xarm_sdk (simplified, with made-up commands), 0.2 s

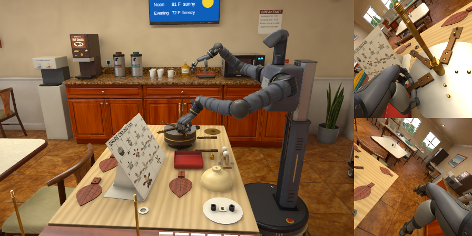R 520 -371 1175, 17 0 -99, 99 0 17, 96, tips 15 -12 123, 21 106 124, 4 106 125, -13 107 122, -28 104 102. L 626 168 869, 0 0 -100, -94 -35 0, 7, tips 18 -31 107, 19 -61 109, 7 -45 63, -10 -43 56, -22 -42 51. Base. Camera 568 1567 1437, 7 -95 -32, -100 -7 -1
right.set_servo_cartesian([519.9, -370.8, 1174.9, 170.2, -0.1, 90.2])
right.set_gripper_position(850)
right.move_thumb(14.9, -12.0, 123.1)
right.move_index(21.1, 105.6, 124.2)
right.move_middle(3.9, 106.3, 125.3)
right.move_ring(-12.5, 106.7, 121.6)
right.move_little(-28.2, 104.4, 102.2)
left.set_servo_cartesian([625.6, 167.7, 868.8, -179.9, -0.1, -69.8])
left.set_gripper_position(62)
left.move_thumb(17.9, -30.9, 107.0)
left.move_index(18.8, -60.7, 108.9)
left.move_middle(6.6, -45.0, 63.1)
left.move_ring(-10.4, -42.6, 55.8)
left.move_little(-22.0, -41.6, 51.0)
base.move(0.0, 0.0, 0.0)

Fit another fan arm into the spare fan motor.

right.set_servo_cartesian([519.8, -370.7, 1175.0, 170.2, -0.1, 90.2])
left.set_servo_cartesian([619.1, 168.8, 881.8, -179.9, -0.1, -71.8])
left.set_gripper_position(120)
left.move_thumb(17.4, -25.4, 107.5)
left.move_index(18.3, -66.7, 108.5)
left.move_middle(6.6, -44.5, 64.6)
left.move_ring(-10.5, -42.2, 56.6)
left.move_little(-21.3, -40.8, 51.7)
